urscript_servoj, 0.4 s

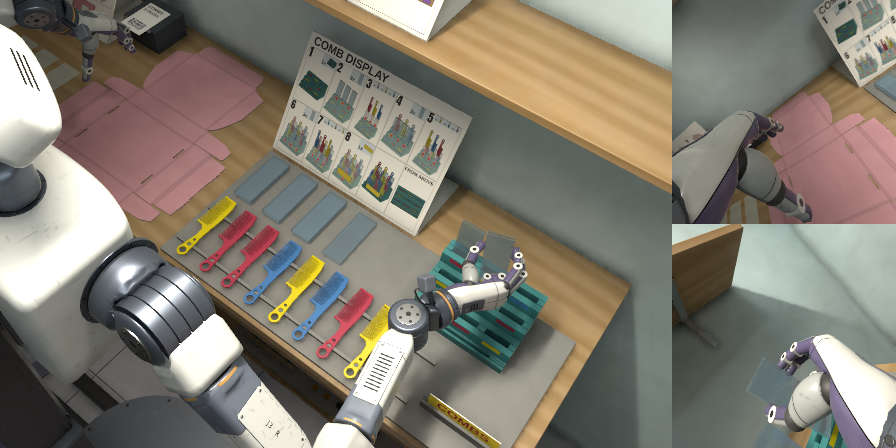R joints -4 45 -6 98 125 33 2, 604 -467 244, 97 26 -3, 26 -96 12, 46, tips 15 15 124, 24 76 125, 6 76 125, -10 42 56, -22 41 51. L joints 84 91 -85 124 66 -59 40, 468 391 294, 0 0 -100, -100 0 0, 96, tips 15 12 123, 21 -106 124, 4 -106 125, -13 -107 122, -28 -104 102. Torso joints 796. Camera -146 -618 1272, 48 33 -81, 61 -79 4
servoj([-0.0681, 0.7788, -0.1134, 1.7127, 2.1777, 0.5687, 0.0400]) # right
rq_move(132) # right
set_thumb([0.015, 0.015, 0.124]) # right
set_index([0.024, 0.076, 0.125]) # right
set_middle([0.006, 0.076, 0.125]) # right
set_ring([-0.010, 0.042, 0.056]) # right
set_little([-0.022, 0.041, 0.051]) # right
servoj([1.4595, 1.5854, -1.4852, 2.1666, 1.1602, -1.0239, 0.6990]) # left
rq_move(0) # left
set_thumb([0.015, 0.012, 0.123]) # left
set_index([0.021, -0.106, 0.124]) # left
set_middle([0.004, -0.106, 0.125]) # left
set_ring([-0.013, -0.107, 0.122]) # left
set_little([-0.028, -0.104, 0.102]) # left
set_torso([0.796])

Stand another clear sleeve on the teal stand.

servoj([0.1199, 0.6471, -0.1631, 1.6613, 2.4973, 0.8319, -0.1020]) # right
rq_move(172) # right
set_thumb([0.015, 0.029, 0.123]) # right
set_index([0.023, 0.069, 0.125]) # right
set_middle([0.006, 0.068, 0.124]) # right
set_ring([-0.011, 0.042, 0.056]) # right
set_little([-0.021, 0.041, 0.052]) # right
